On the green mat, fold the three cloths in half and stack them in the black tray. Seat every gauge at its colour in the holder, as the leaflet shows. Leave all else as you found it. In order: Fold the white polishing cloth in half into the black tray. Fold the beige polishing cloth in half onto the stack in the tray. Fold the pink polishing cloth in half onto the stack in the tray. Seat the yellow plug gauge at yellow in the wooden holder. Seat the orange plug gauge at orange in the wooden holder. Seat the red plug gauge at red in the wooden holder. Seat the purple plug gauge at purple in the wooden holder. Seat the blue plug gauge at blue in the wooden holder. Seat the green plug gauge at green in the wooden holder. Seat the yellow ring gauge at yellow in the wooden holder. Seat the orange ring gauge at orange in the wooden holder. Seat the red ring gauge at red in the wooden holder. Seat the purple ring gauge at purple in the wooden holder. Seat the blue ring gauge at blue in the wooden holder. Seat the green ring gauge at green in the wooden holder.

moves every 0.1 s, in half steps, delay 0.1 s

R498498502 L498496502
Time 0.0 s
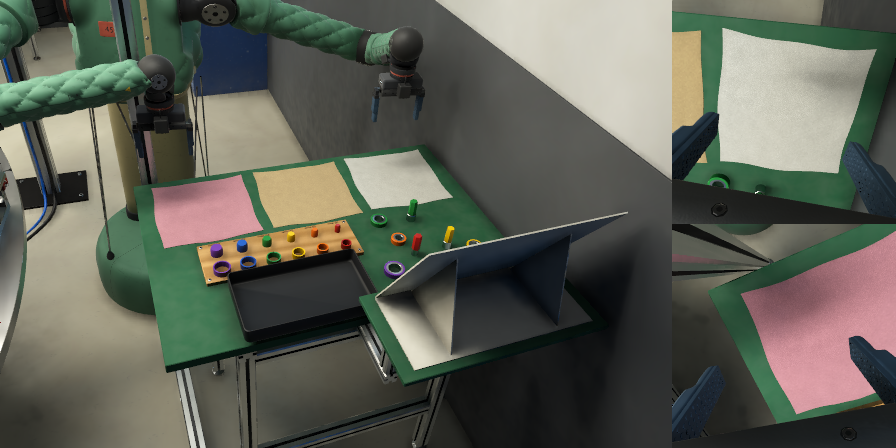C541 R409716556500600500598500521110e289673518 L557708605500600500598500521110e541704719

B501501500
B502503500
B503505500
B503507500
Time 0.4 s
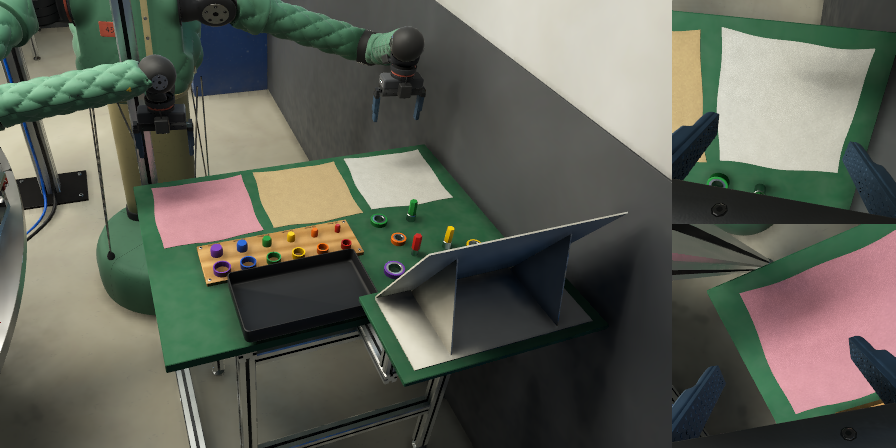C541 R410716556500600500598500521110e291673518 L558708604500600500598500521110e543704718

B503507500
B503505500
hold
R494496500
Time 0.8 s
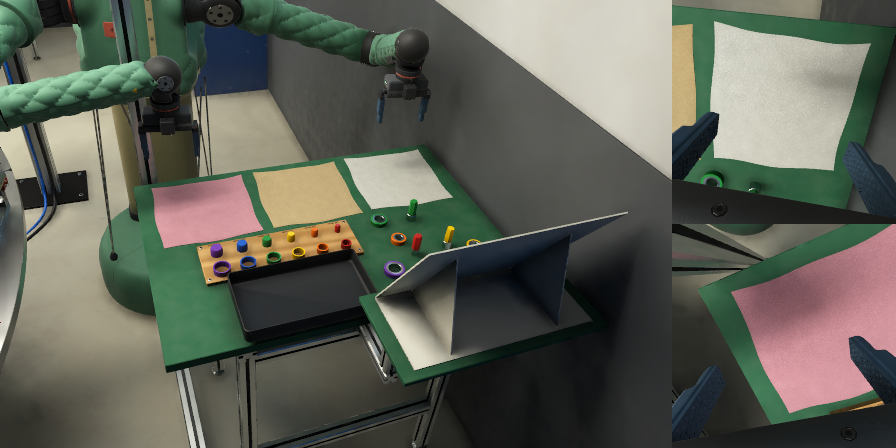C541 R412716555500600500598500521110e293673517 L561708604500600500598500521110e545704718

hold
hold
hold
hold
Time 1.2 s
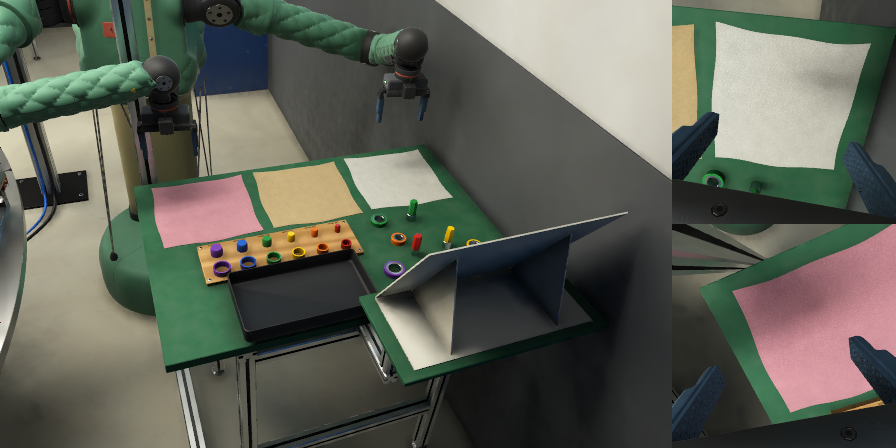C541 R412716555500600500598500521110e293673517 L560708604500600500598500521110e545704718

hold
hold
hold
hold
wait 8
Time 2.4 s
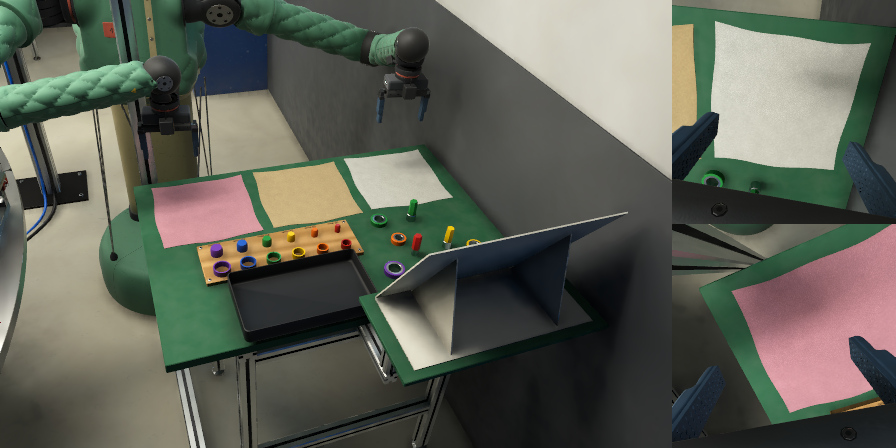C541 R412716555500600500598500521110e293673517 L560708604500600500598500521110e545704718

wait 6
R498494502
R498488502e506494500 L498498502e502488498
R498482502e506488500 Le500484500
R498476502e506480500 Le498478502
R496472502e506476500 Le498476502
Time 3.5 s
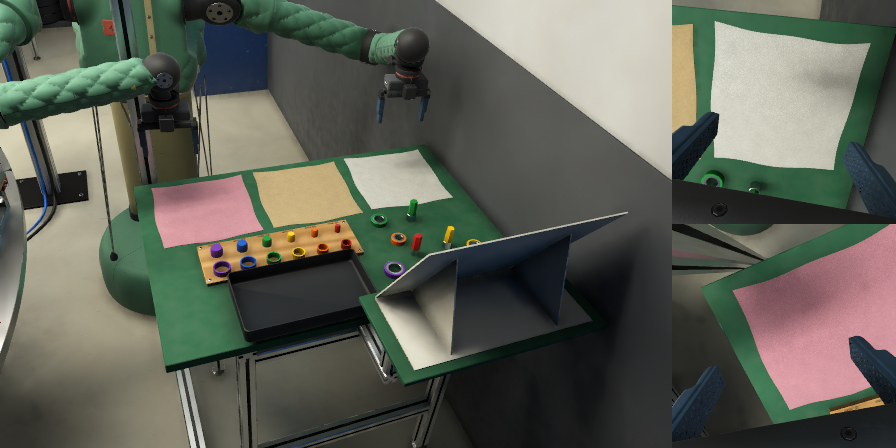C541 R412712555500600500598500521110e293670517 L561708604500600500598500521110e544703718

R498464500e506470500 Le496472504
R498462500e506468500 Le494470504
R498458502e506462500 Le494466504
R496456502e506460500 Le494466504
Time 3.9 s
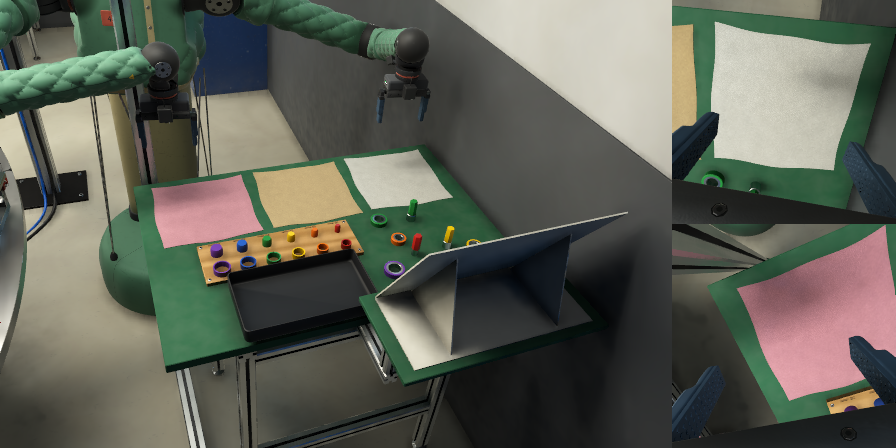C541 R412706555500600500598500521110e293662517 L561708604500600500598500521110e542698720

R498452502e506460500 Le496464504
R498450502e508458500 Le496464504
R498454502e508460500 Le496466504
R498456502e506462500 Le496466502
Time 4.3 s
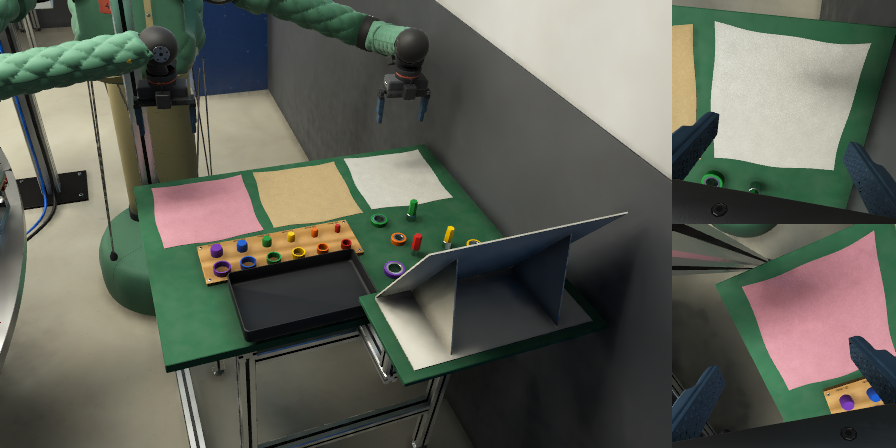C541 R412695555500600500598500521110e293653517 L561708604500600500598500521110e540692722

R498458502e506464500 Le496464502
R496462502e506466500 Le498464500
R496466500e506470500 Le498470500
R498472500e506478500 Le500476498
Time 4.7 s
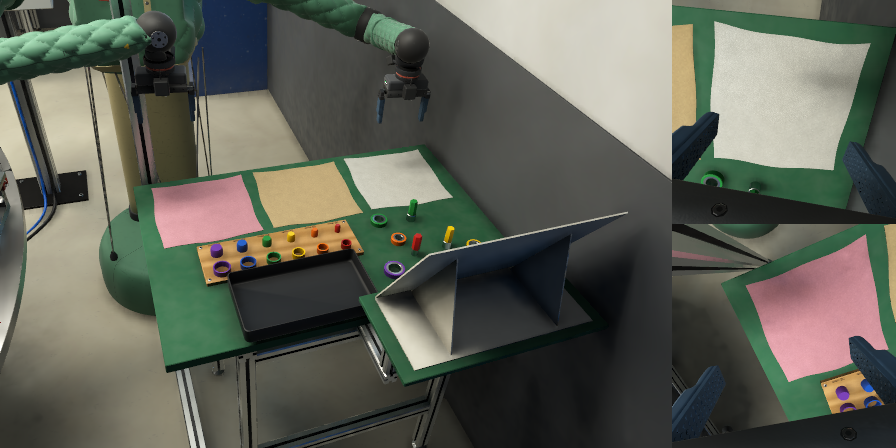C541 R412689555500600500598500521110e292646517 L561708604500600500598500521110e539686724

R498476502e508482500 L496494502e502480496
R498484502 Le504484494
R498490502
hold
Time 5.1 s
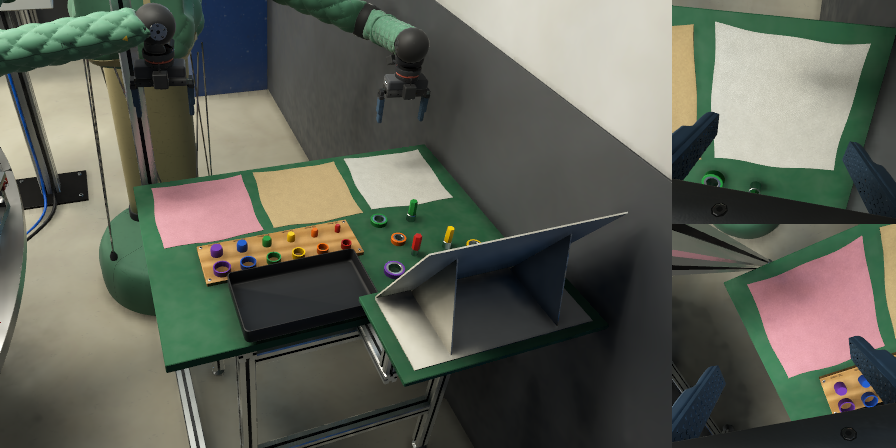C541 R412686555500600500598500521110e292642517 L560708604500600500598500521110e538684724

hold
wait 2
L498496500
L498496498 B500500501
L496496498 B501500502
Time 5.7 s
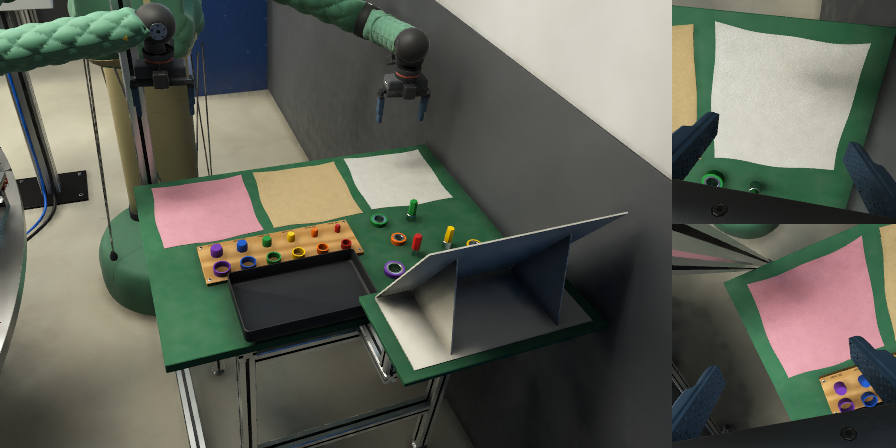C541 R412686555500600500598500521110e293643517 L560708604500600500598500521110e538684724

L494496496500502500500 B501499503
L494496494 B501499504
L494494492 B502499504
L494496492500502500500 B502499505
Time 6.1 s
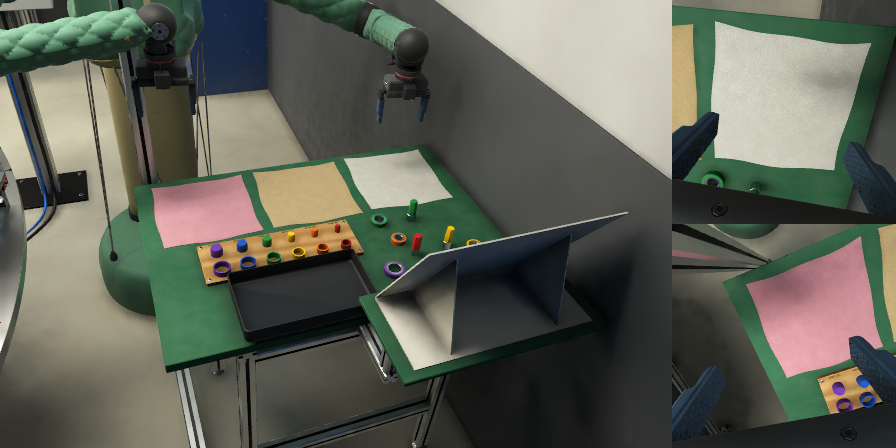C541 R413686555500600500598500522110e294643516 L560708604500600500598500521110e538683724

L492496488 B502499506
L492496488500504500500 B502499507
L492494486 B503498508
L490496484500504500500 B503498509
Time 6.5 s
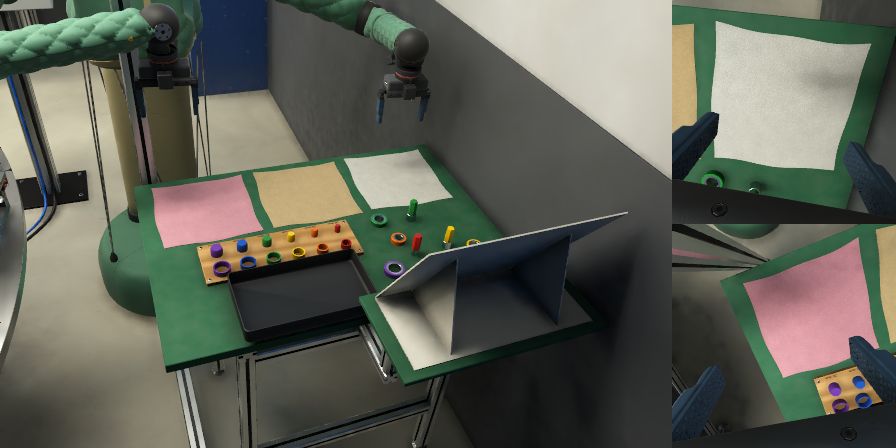C541 R416686555500600500597500524110e297643514 L561708604500600501598500521110e539681725

L490496482500504500500 B503498510
L490496482498504500500 B504498510
L489496480498504500500 B504498511
L487496478500504500500 B504498511
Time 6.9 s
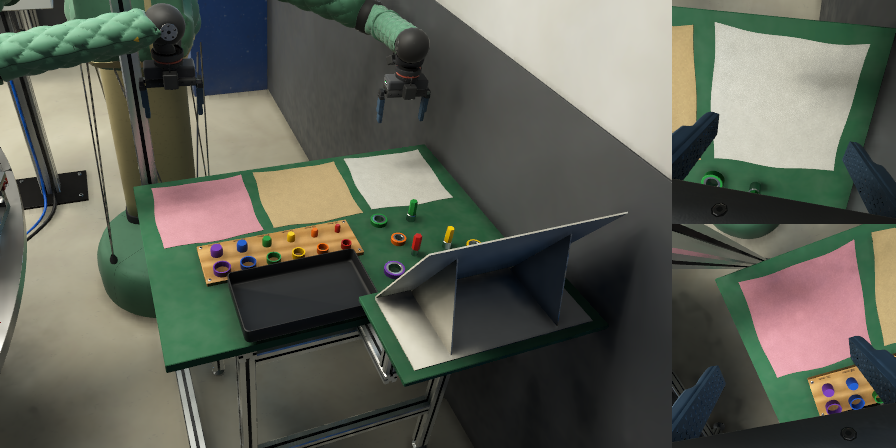C541 R418686555500600500596500526110e301642510 L560708604500600500598500521110e539679726

L487496478500504500500 B504498512
L487496478500506500500 B505497513
L487496476 B505497513
L485496474500506500500 B505497513
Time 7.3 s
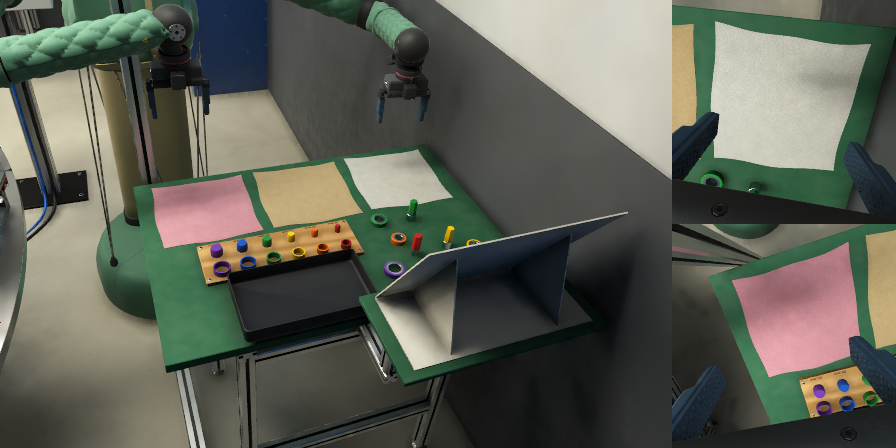C541 R423686555500600500595500530110e307642506 L561708604500600501598500522110e540675726

L485496474498506500500 B505497514
L487494474498506500500 B505497514
L485496474500506500500 B505497515
L485496472500506500500 B505497515
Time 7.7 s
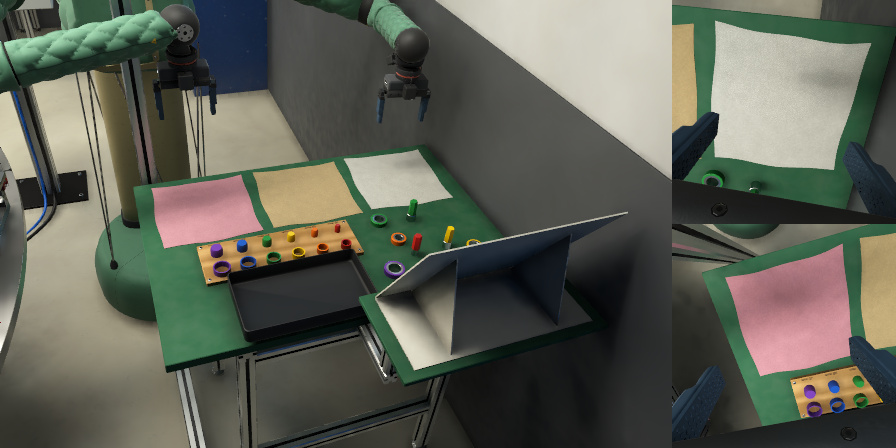C541 R426686555500600500594500533110e313642502 L561708604500600500598500521110e541671727

L485496472500506500500 B505497515
L483496470498506500500 B506497515
L483494470498506498500 B506497516
L483496470500506500500 B505497516
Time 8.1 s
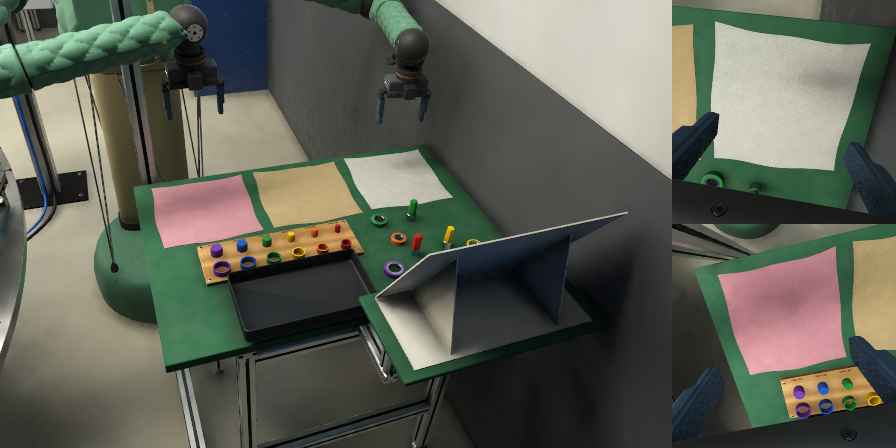C541 R431686556500600500593500538110e320642497 L561708603500600500598500521110e542666728

L485496472500506500500e523464467 B505497515
L487494474500506500500e521470469 B506497516
L496502506500500500500 B500500500
L498500502500500500500
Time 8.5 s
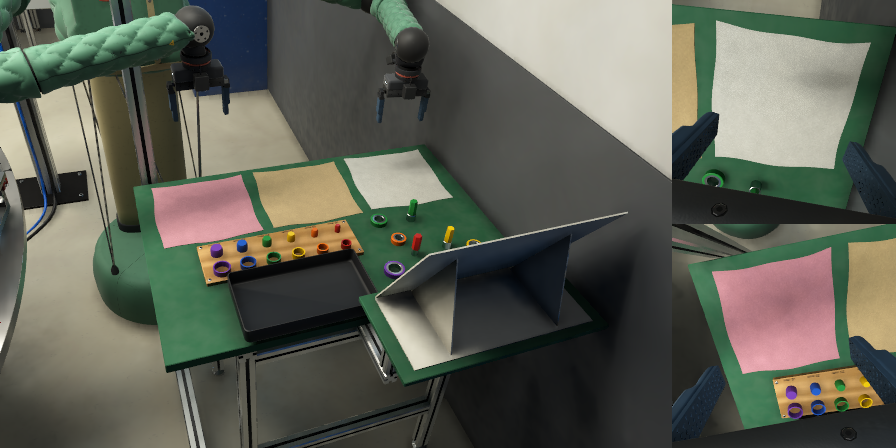C541 R433686556500600500592500540110e323642496 L560707604500600500598500521110e542664729

B500500501
L500502498
hold
hold
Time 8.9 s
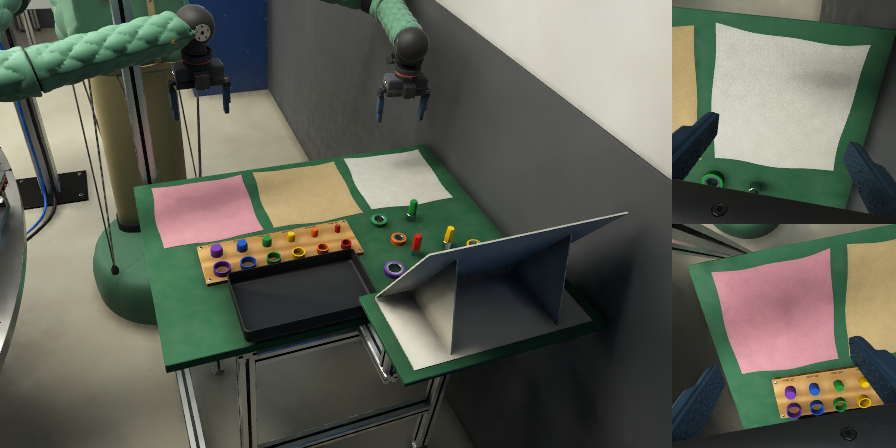C541 R433686557500600500592500540110e324642496 L560708604500600501598500522110e542664729

hold
hold
hold
hold
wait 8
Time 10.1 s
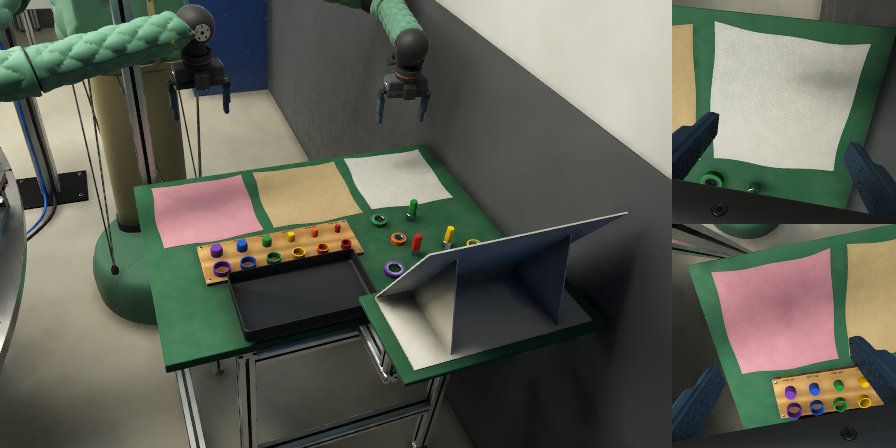C541 R433686556500600500592500540110e324642496 L561708604500600501598500522110e542663728

L498496506 B499500498
L500496512498498498500 B499501495
L500496514 B500500501
hold
hold
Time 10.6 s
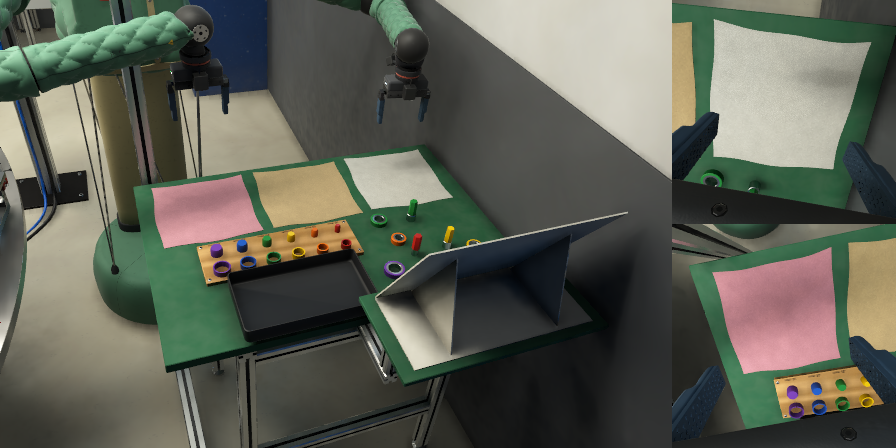C541 R434686557500600500592500540110e324642496 L561708606500600500597500523110e541665730

L496494502e502510488
Le496536482
Le487560478
Le483572472
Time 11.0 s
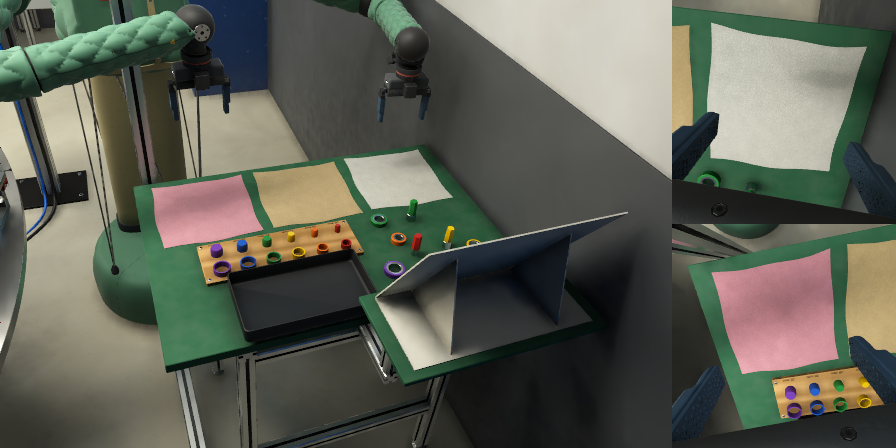C541 R433686556500600500592500540110e323643496 L561708606500600500597500523110e539673729

Le481572471
Le479572467
Le479570463
Le477570461
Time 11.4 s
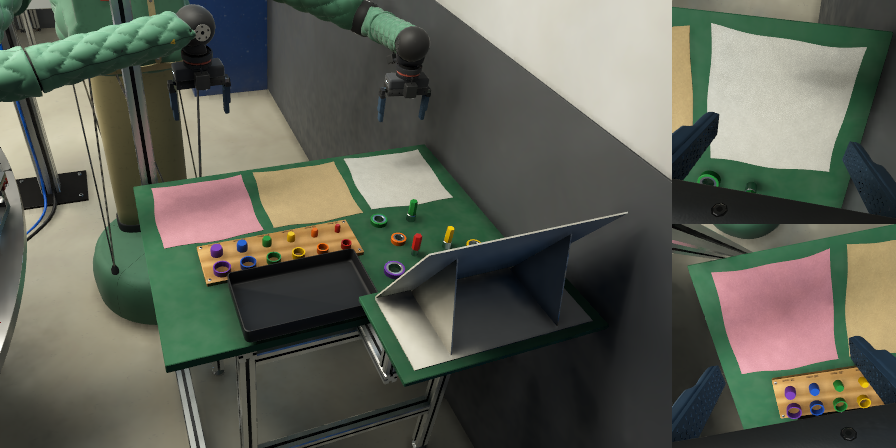C541 R433686557500600500592500540110e323642496 L561708606500600500597500522110e534687724

Le475570459
Le477564459
hold
hold
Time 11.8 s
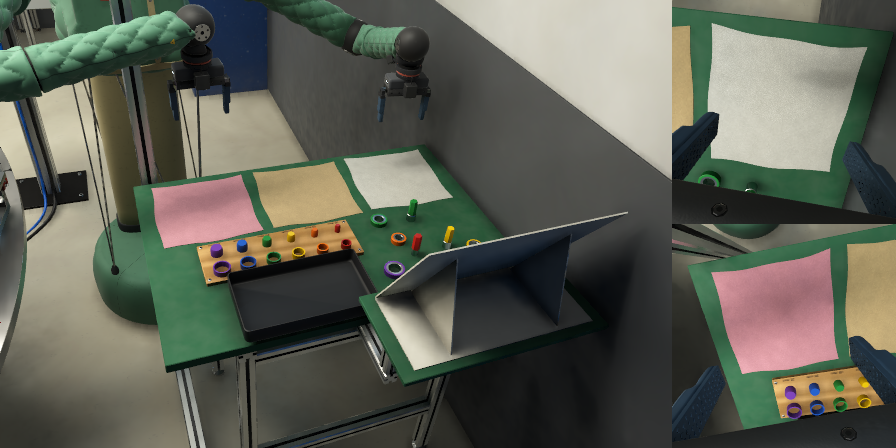C541 R433686556500600500592500540110e323643496 L561708606500600499597500523110e529700719

hold
hold
R502500500500498500500 L498498502500496500500
R510502500500496500496 L498500500500492500495e510484498
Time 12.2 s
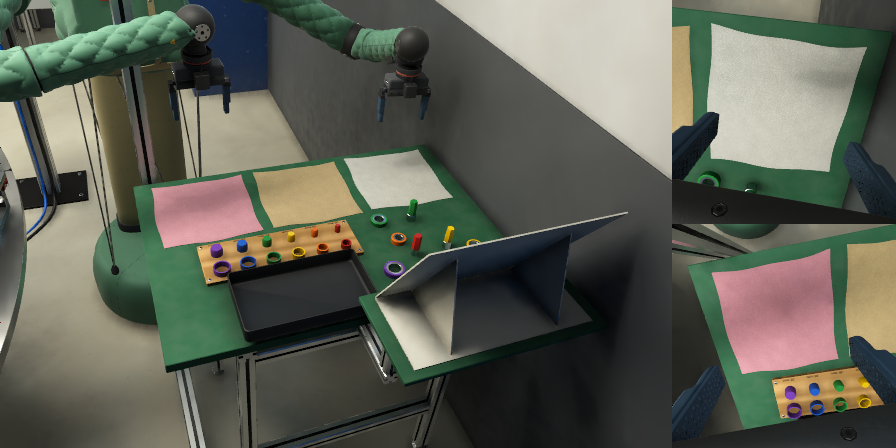C541 R434686556500600500591500541110e323643496 L561708606500600500597500524110e529700719

R520508501500492500500 L498504500500486500500e516468508
R530510501500486500494 L498506500500480500489e520458513
R542516501500482500500 L498512500500474500500e520460511
R550518501500480498495 L498512498500470500494e520462507
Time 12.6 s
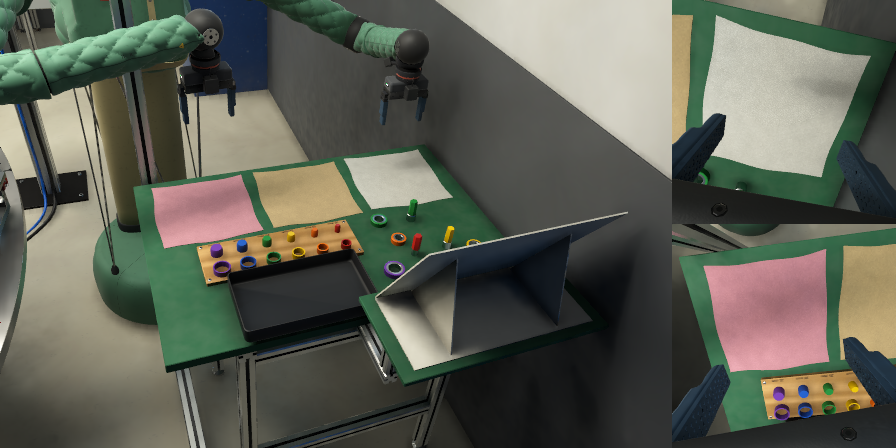C541 R441689556499600500587500549096e329643497 L562711605500600500592499539093e532692722

R556522500500478498500 L498516496500466500500e518464506
R558522500500476498495 L498514496500462500493e518464506
R558522500500474500500 L498514496498462500500e518462506
R556522500500476500495 L498514498498464500494e516464504
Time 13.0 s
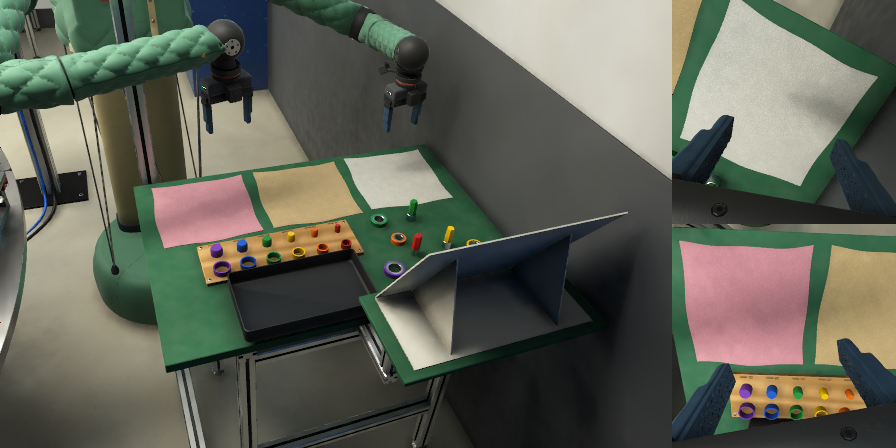C541 R454694556499600501577500564086e340646499 L562715604500600500579500561080e535685725

R558522500498476498500 L498514498500464500500e518462502
R558522500498476498495 L498516498500464500493e516466498
R560522500500476498500 L498516498500464500500e508490494
R560522500500476498495 L498516498498464500494e498514488
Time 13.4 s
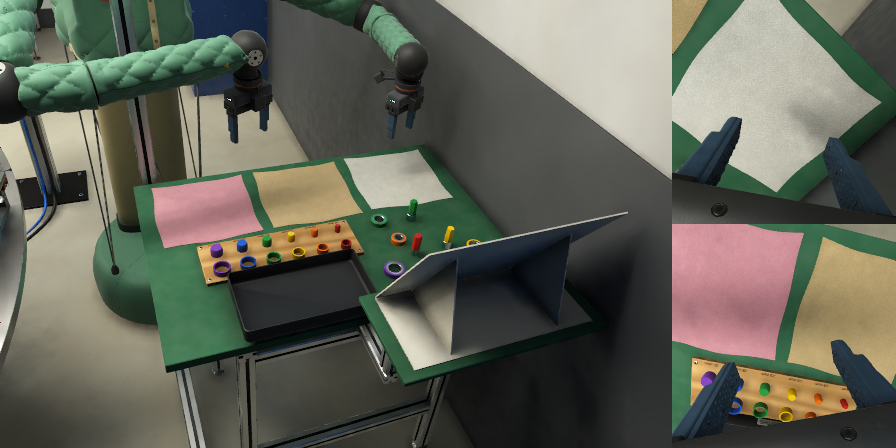C541 R465699556500600500567500575081e350647502 L562718604500600501563499577073e537678727

R558524502500476498500 L498516498498464500500e496524486
R558522502500476500494 L498514498500462500494e502510488
R558524502500476500500 L502514498500464500500e502508486
R560524504500474498494 L506514498500464500495e498518484
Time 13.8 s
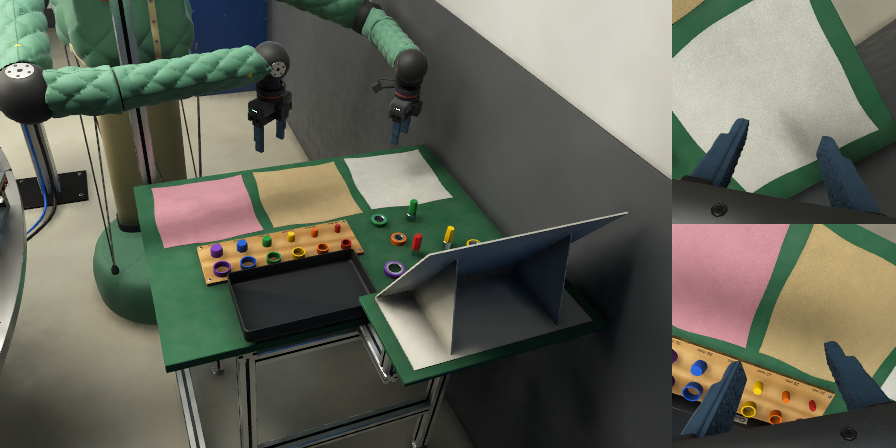C541 R477704556499600501553500585070e361648506 L562722603500600501541500591061e537680726

R564530508500470498500 L512518498500462500500e493530480
R564532510498468498494 L520516497500464500496
R568534516498466498500 L526516497498464500500
R569536518500466498493 L528516499498464500496
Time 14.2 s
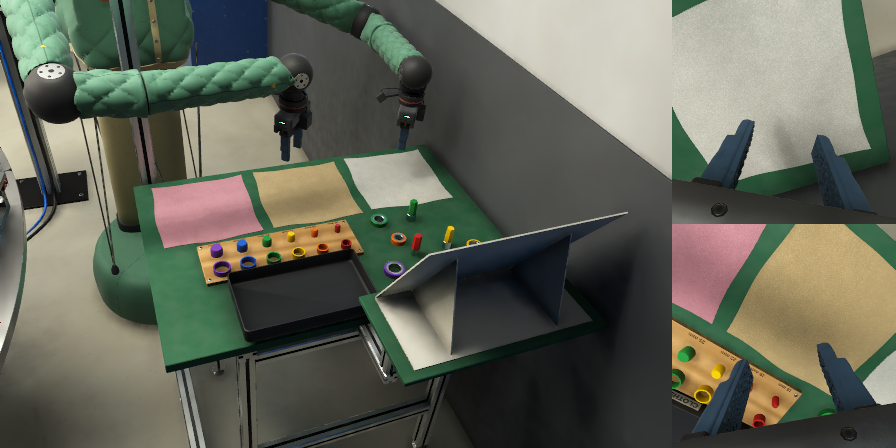C541 R492712558500600500532500595058e373651512 L567726602499600500516500599052e535686724

R569536520500466498500 L530516499500464498500
R569538520500464498494e573516550 L532516499500462498495
R567538518500466500500e571512552 L532516499500464500500
R563534518500468500497 L530514499500466500500
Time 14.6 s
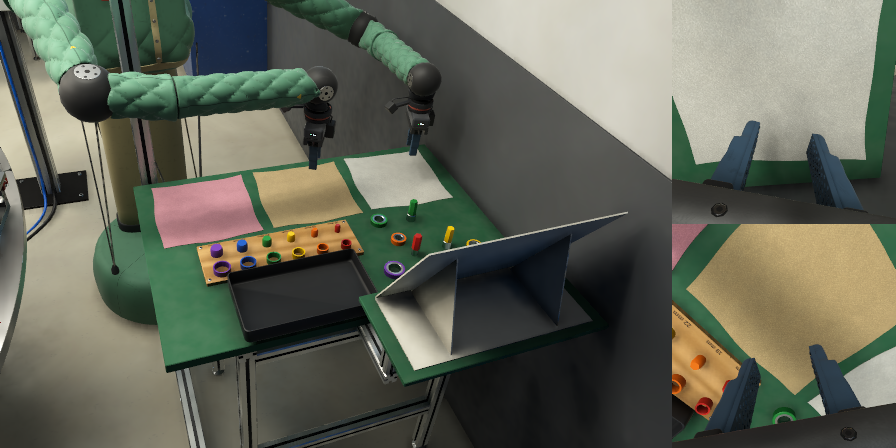C541 R506720561500600501508499600045e386653521 L574731601499600500489500599043e534690721

R554530517498470498500 L526512499500472500500
R544524513498476498500 L520510499500476498497
R530514509500484498500 L512504500500484498500
R518506508500490498500 L506502502500490498500
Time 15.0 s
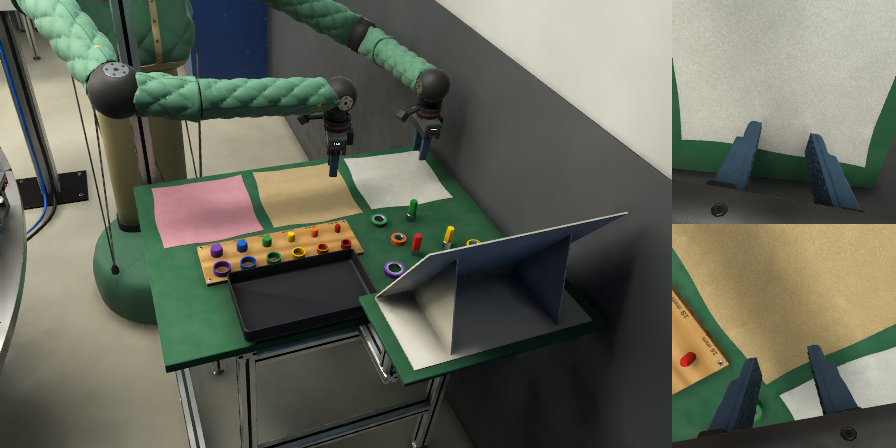C541 R517726564500600501490499599042e395656528 L579734601499600500472500596040e533694718

R506502502 L502498502500494500500
hold
hold
hold
hold
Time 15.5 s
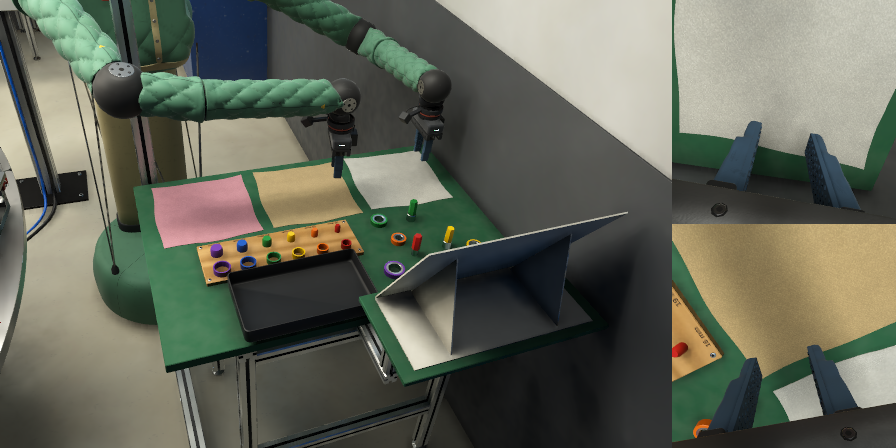C541 R517727564500600500489500599042e396656529 L579734601499600500470500595040e533694718

hold
R494494502 L494494502
R494492502
hold
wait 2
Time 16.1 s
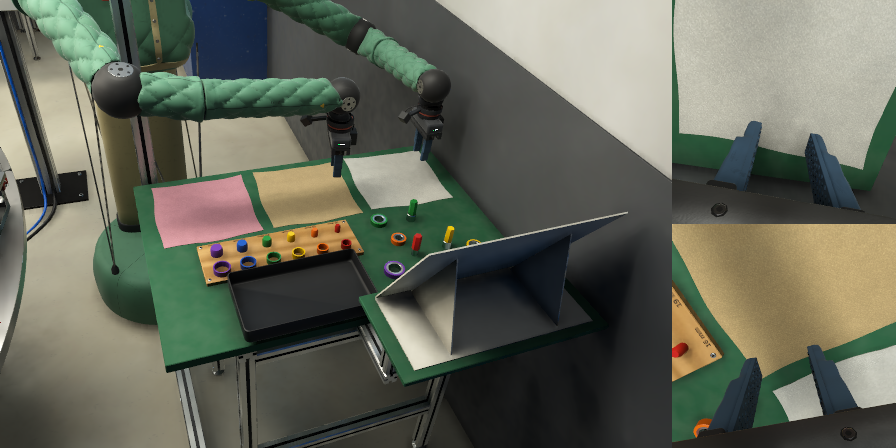C541 R517726564500600500489500599042e395656529 L579734601499600500470500595040e533694718

L498496500
L496496494500502500500 B501499502
L494496486 B501498505
L493494478500504500500 B502497509
L493494472500506498500 B502496512
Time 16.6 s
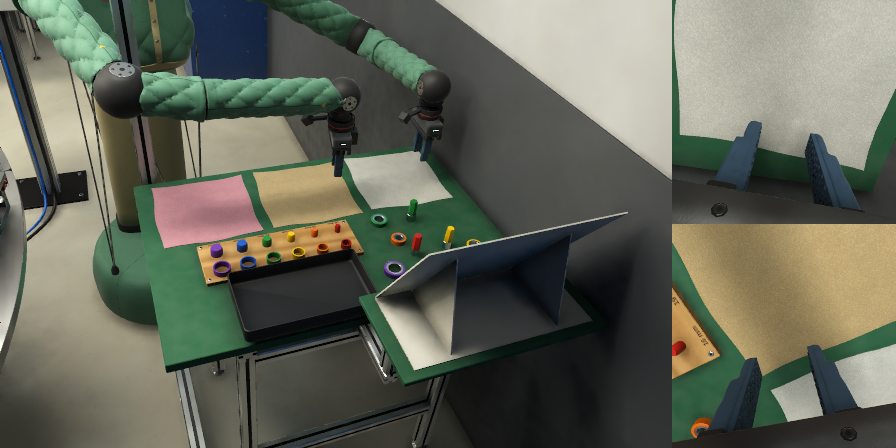C541 R518726566500600500488500599042e397656528 L579733600499600500470500595040e532694717

L491496466500506498500 B503494514
L489496460498506500500 B504493517
L487496452498508500500 B504492520
L487496448500508500500 B504492522
